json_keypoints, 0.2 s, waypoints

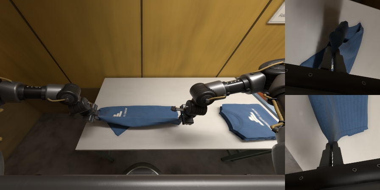R 438 -257 923, 23 -1 -97, 97 -4 24, 4. L 459 318 908, 23 0 -97, 97 -3 23, 6. Base. Head 0 48. Camera 129 0 1506, 67 0 -74, 0 -100 0
{"right": {"points": [410.1, -256.2, 1039.3, 426.6, -256.5, 919.8, 450.1, -257.4, 925.5]}, "left": {"points": [431.0, 318.5, 1024.5, 472.0, 317.8, 910.9, 446.3, 318.7, 904.7]}, "base": [0.0, 0.0, 0.000], "head": [-0.001, 0.839]}

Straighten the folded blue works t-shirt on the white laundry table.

{"right": {"points": [382.4, -257.4, 1010.9, 401.0, -257.4, 891.8, 421.3, -258.2, 896.9]}, "left": {"points": [406.0, 319.3, 1001.1, 447.8, 318.2, 887.8, 421.7, 319.3, 881.3]}}
